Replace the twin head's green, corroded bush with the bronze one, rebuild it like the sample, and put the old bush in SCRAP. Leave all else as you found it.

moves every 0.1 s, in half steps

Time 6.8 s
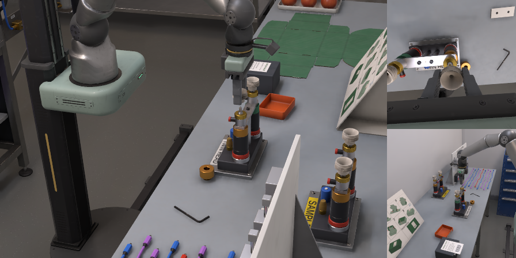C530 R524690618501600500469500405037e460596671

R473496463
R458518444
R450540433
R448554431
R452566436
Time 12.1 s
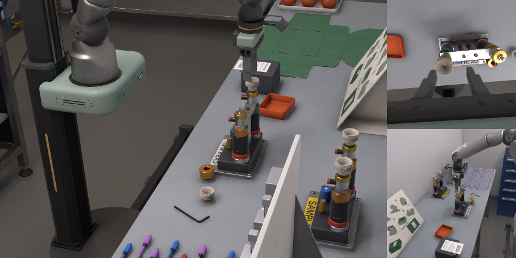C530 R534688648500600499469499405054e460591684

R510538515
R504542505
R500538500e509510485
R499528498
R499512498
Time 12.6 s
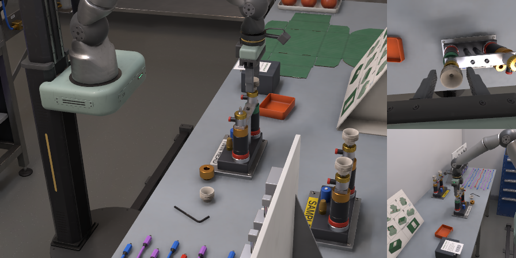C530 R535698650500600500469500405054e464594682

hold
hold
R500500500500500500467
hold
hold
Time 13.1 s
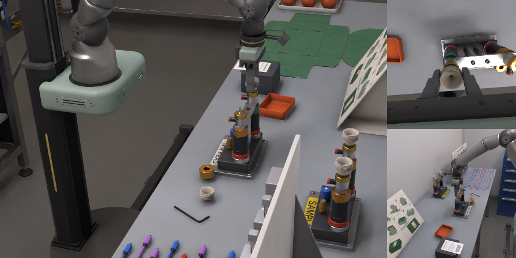C530 R535698650500600500469500405037e464594682

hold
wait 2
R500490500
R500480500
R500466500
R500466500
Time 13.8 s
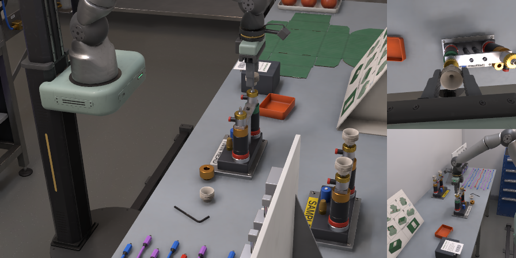C530 R535693650500600500469500405037e462593683

R504468502
R511472507
R530490522
R548512536
R560534544
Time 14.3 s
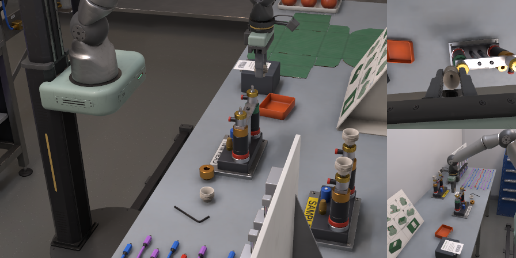C530 R543691656500600500469500405026e465594684

R567550549
R568558551
R567562549
R564566546502500499493
R563568544502500499504
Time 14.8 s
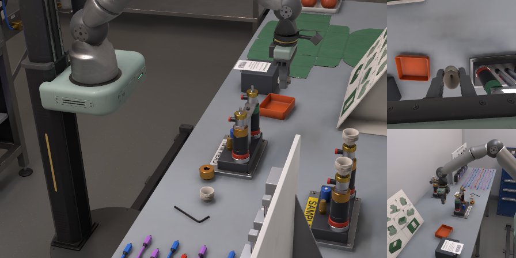C530 R561708669499600500469500405025e481606686

R560570544
R557574544
R555576541
R553580538
R542580531
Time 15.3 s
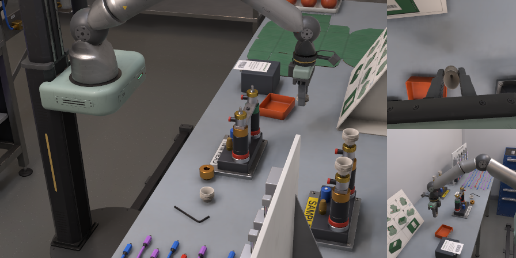C530 R576729681499600500469500405025e497624690

R533578525
R518558514
R508538504
R502516499
hold
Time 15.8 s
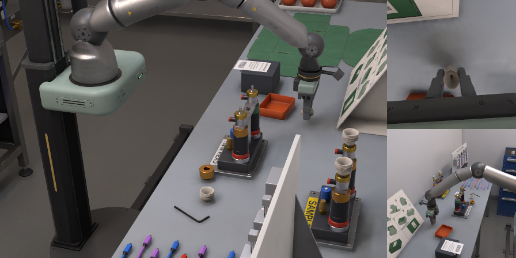C530 R580741683500600500469500405025e503636692

hold
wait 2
R500508500
R500514500
R500518500
R500518500
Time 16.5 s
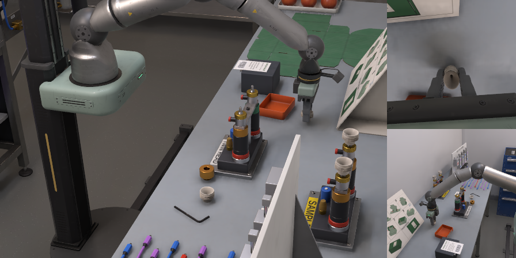C530 R580743683500600500469500405025e503637692

R500516500
R500512500500500500529
R500506500
hold
hold
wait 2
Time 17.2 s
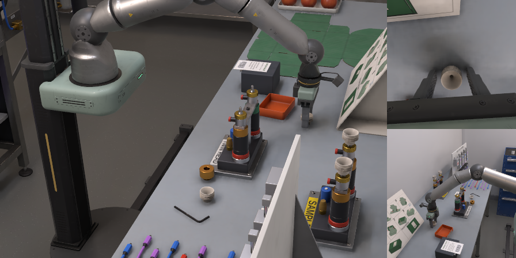C530 R580746683500600500469500405054e504639692

R500486500
R500468500
R498450497499502498500
R492438493500508500497
R476430483500536500500
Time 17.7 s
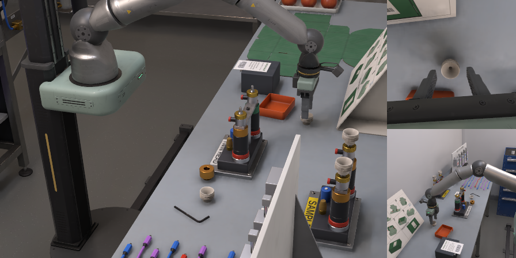C530 R579736682500600500467500406053e501632692

R461428473500566500497
R453430466500590500500
R450436463501604502500
R447440462501610502500
R443442461500610500495
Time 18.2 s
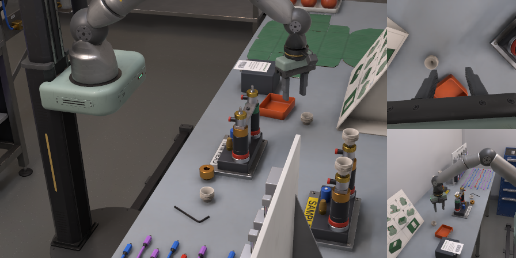C530 R566717673500600500407500463050e490614695

R442444459500610500500
R444446458501612502500
R443448456500612503500
R440450456500610503500
R438450457500610500500
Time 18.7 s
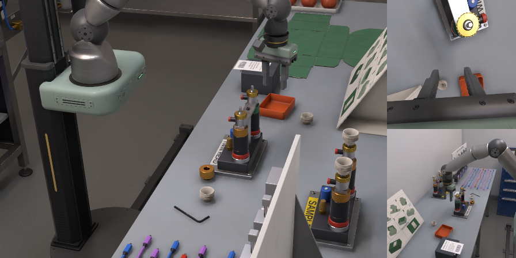C530 R550702661500600500422500563045e480602700

R438454454500608500500
R442464459500598500500
R450474463498584501500
R465492474498562501500
R480512485501542502500
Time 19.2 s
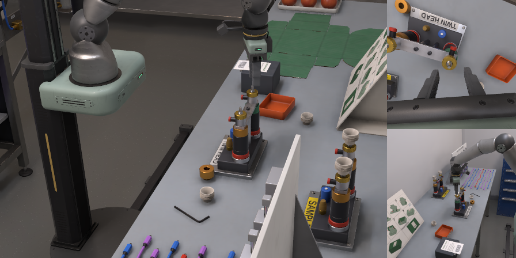C530 R536694651500600500496500600045e473596704

R492532493501530502500
R498542497500524500500
R500536500500516500500
R500524500
R500514500500502500500
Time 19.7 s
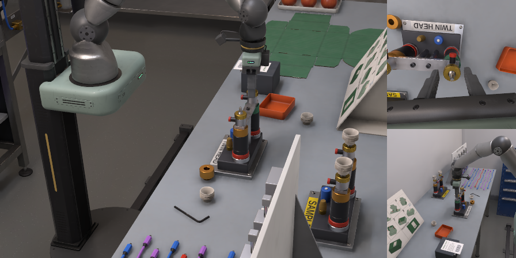C530 R535702650500600500516500599045e477599703

R500506500500500500460
R500502500500500500460
R500500500499500498469
hold
hold
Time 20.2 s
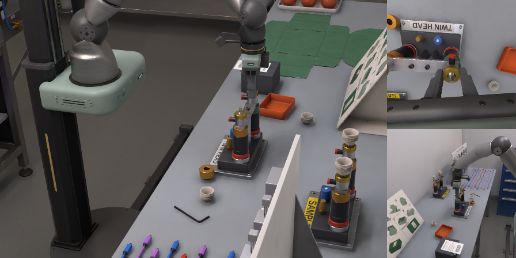C530 R535703650500600500516500599029e477599703

hold
R500500500498452501500
R500500500498402501500
R500500500500384500500
R500500500500382500500
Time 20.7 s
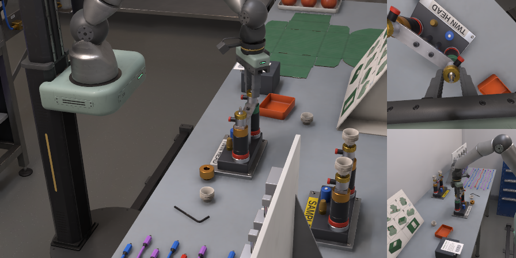C530 R535703650500600500449500586028e475598699

R500500500500382500500
R500500500501382502500
R500500500501382502500
R500500500500382500500
R500500500500382500500
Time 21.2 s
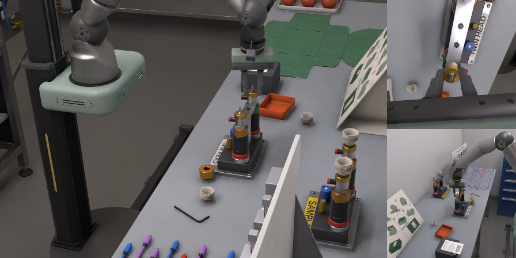C530 R535703650500600500400500491028e470596691

R500500500501384502500
R500500500500384500500
R500500500500384500500
R500500500500384500500
R500500500500384500500
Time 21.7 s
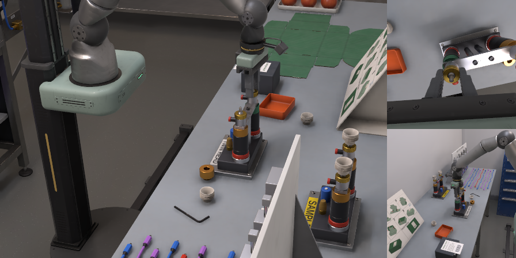C530 R535703650500600500463500407028e467595684

R500500500498382501500
R500500500500384500500
R500500500500384500500
R500500500500382500500e484504467
R500500500500382500500
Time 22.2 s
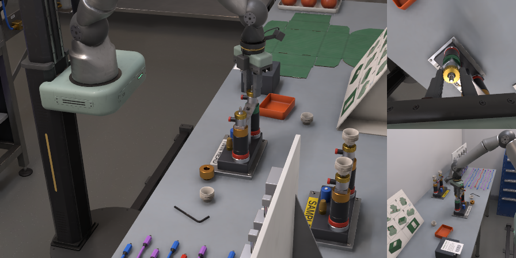C530 R535703650500600500567500426028e463596675

R500500500500384500500
R500500500500384500500
R500500500500384500500
R500500500500384500500
R500500500500388500500
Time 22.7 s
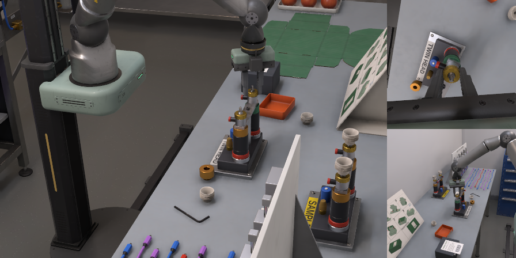C530 R535703650500600500596500527028e459598667

R500500500500416500500
R500500500500450500512
R500500500500478500500
hold
R500500500
R500500500500500500500
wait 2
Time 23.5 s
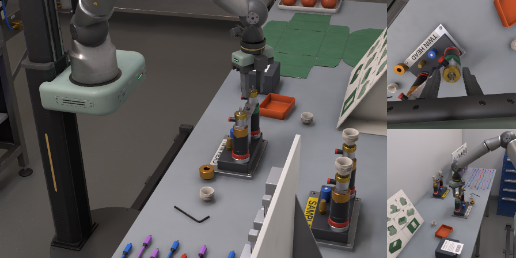C530 R535703650500600500582500557040e458599664

R500500500500550500500
R500500500500598500500
R500500500500614500500
R500500500500618500500
R500500500500618500500
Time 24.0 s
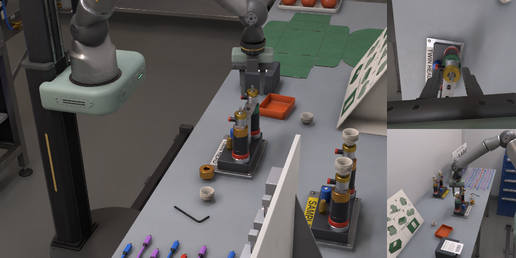C530 R535703650500600500598500480040e461597670

R500500500500616500500
R500500500500616500500
R500500500500616500500
R500500500500618500500
R500500500500616500500
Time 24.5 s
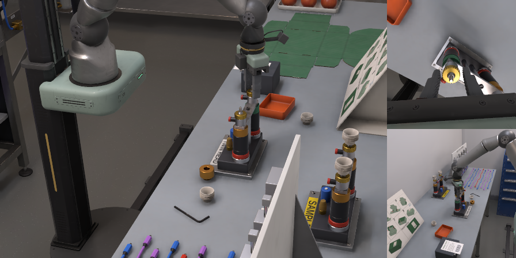C530 R535703650500600500525500403040e464595678

R500500500500616500500
R500500500500616500500
R500500500500616500500
R500500500500618500500
R500500500501618502500
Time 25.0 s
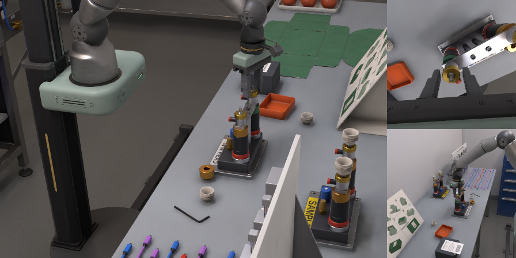C530 R535703650501600500424500435040e468595686

R500500500501616502500
R500500500500616500500
R500500500500616500500
R500500500500616500500
R500500500500616500500
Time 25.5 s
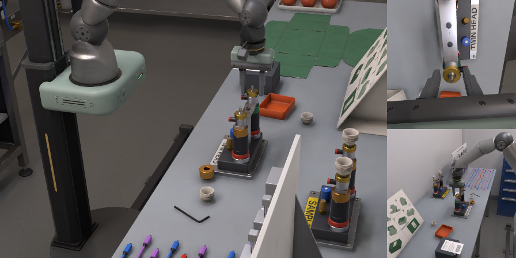C530 R535703650500600500408500539040e472596694

R498500501500618500500
R500500500500612500500e513506523
R500500500500582500500
R500500500500550500460
R500500500500524500500
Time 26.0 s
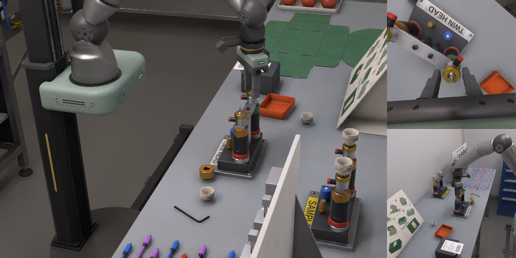C530 R535703650500600500469500595030e475597699

hold
hold
R502500499500490500500
R500500500500450500500
R500500500500406500500
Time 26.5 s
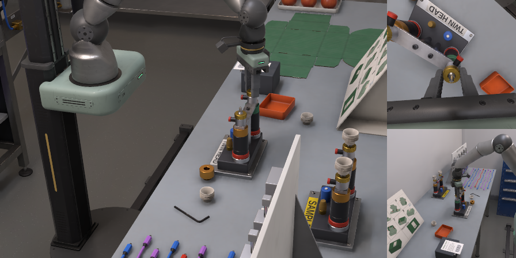C530 R535703650500600500457500590029e474597698

R500500500500386500500
R500500500500384500500
R500500500500384500500
R500500500500382500500
R500500500500382500500
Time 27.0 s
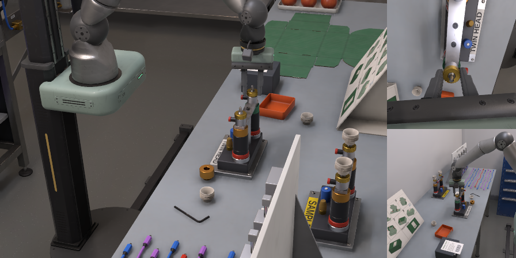C530 R535703650500600500400500503029e470596691

R500500500500384500500
R498500501500384500500
R498500501500384500500
R498500501500384500500
R498500501500384500500
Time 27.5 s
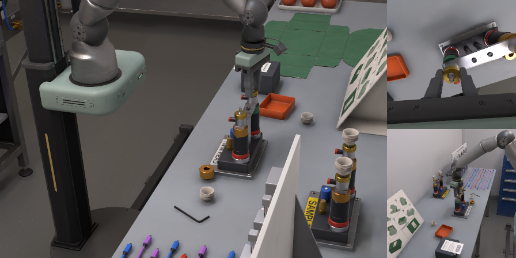C530 R535703650500600500453500412029e467595683

R498500501500382500500
R497500500500384500500
R497500500500384500500
R499500498500384500500
R499500498500382500500
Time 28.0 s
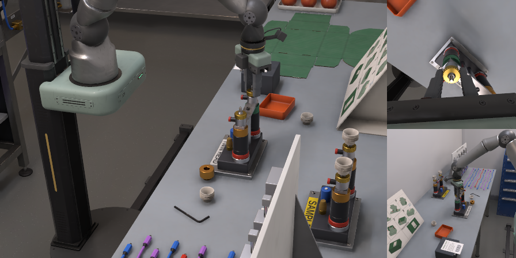C530 R535703650500600500558500419029e463596676

R499500498500382500500
R499500498500384500500
R499500498500384500500
R499500498500384500500
R499500498500390500500
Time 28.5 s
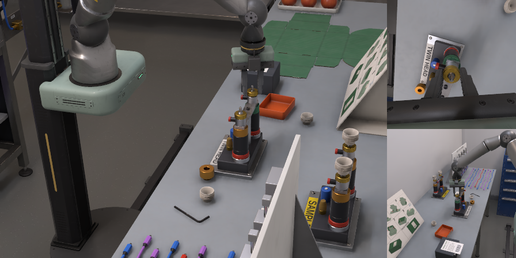C530 R535703650500600500599500516029e459598668

R500500497500416500500
R500500497500450500511
R500500497500478500500
R500502500500494500500
hold
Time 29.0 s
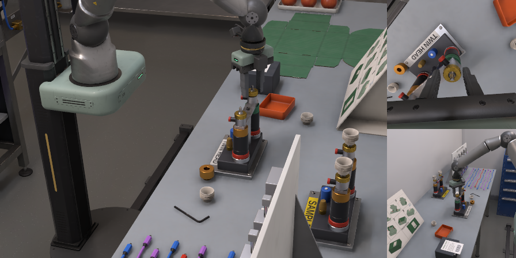C530 R535703650500600500582500557040e458599664

hold
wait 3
R501500502
hold
hold
hold
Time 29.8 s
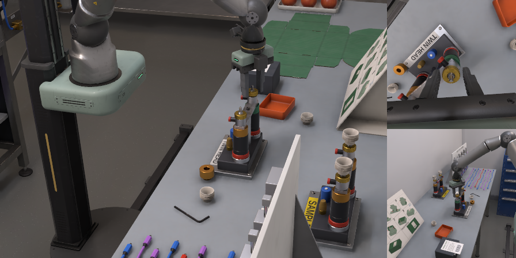C530 R535703650500600500582500557040e458599664

R500500500500548500500
R500500500500598500500
R501498502500616500500
R500498500500616500500
R499500498500616500500
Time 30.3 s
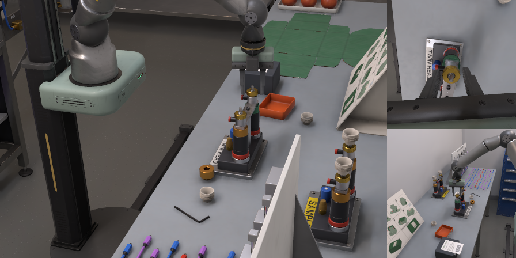C530 R535703650500600500598500480040e460597671

R500500500500616500500
R500500500500618500500
R500500500500618500500
R500500500501616502500
R500500500501616502500e512500521
